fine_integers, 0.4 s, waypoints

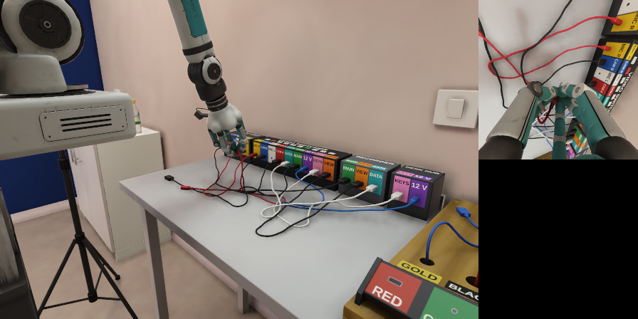R 517 42 121, 40 3 -91, 66 -70 27, 7, tips 0 -11 144, 10 -3 145, 5 8 145, -5 14 146, -13 -8 146. Base. Camera -31 -608 350, 62 72 -29, 75 -66 -3
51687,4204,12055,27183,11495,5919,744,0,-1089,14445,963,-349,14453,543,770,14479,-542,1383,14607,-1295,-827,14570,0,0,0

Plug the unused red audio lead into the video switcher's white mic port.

55615,5039,11372,28967,5447,8612,0,0,-727,14240,284,-87,14030,127,178,14091,-211,350,14054,-516,-123,14083,16,-2,5
